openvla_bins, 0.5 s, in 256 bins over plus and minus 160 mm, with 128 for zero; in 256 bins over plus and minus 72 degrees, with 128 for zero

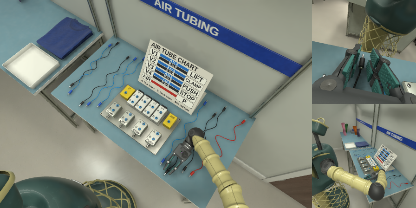R 71 349 1114, -61 79 6, -74 -60 29, 24. Base. Camera 1191, 0 -43 -90

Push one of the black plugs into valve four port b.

128 130 131 128 128 128 62 128 128 128
